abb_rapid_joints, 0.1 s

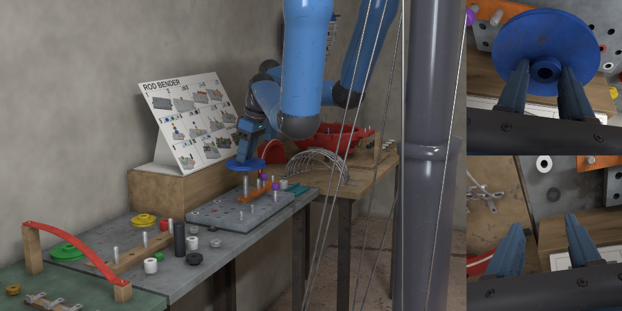R joints 10 12 94 0 -106 -16, 502 -288 181, 0 0 -100, -10 99 0, 48. L joints -41 4 101 -12 -94 45, 428 -28 169, 28 3 -96, -11 99 0, 35. Torso joints 832. Base. Camera -472 1233 546, 58 -78 -23, -80 -59 -2
T_ROB_R: MoveAbsJ [9.7,12.2,94.4,-0.2,-106.4,-15.7], vmax, fine, tool0;
T_ROB_R: g_MoveTo 48.1;
T_ROB_L: MoveAbsJ [-41.2,4.2,100.8,-11.8,-93.6,45.4], vmax, fine, tool0;
T_ROB_L: g_MoveTo 35.5;
Set_torso [832.5];
Set_base [0.0,0.0,0.0];

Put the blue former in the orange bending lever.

T_ROB_R: MoveAbsJ [9.7,12.1,94.5,-0.2,-106.4,-15.7], vmax, fine, tool0;
T_ROB_L: MoveAbsJ [-41.1,4.1,99.7,-11.8,-92.5,45.5], vmax, fine, tool0;
T_ROB_L: g_MoveTo 0.1;
Set_base [0.1,-0.1,0.0];
